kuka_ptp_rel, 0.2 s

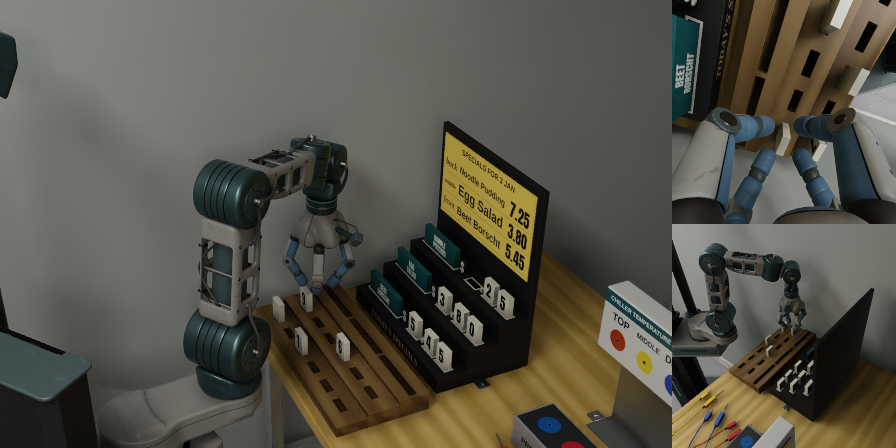R joints 31 -28 0 108 -9 73 -113, 516 -78 114, -2 5 -100, -48 88 5, 36, tips 0 -28 157, 28 0 157, 0 27 158, -27 0 158. Torso joints 537. Base. Camera -805 -851 1101, 76 42 -49, 49 -87 0

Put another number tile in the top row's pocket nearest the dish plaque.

PTP_REL {A1 1.56, A2 -0.93, A3 1.89, A4 -0.55, A5 -14.10, A6 -0.52, A7 -9.01}
GRIP(36.4)
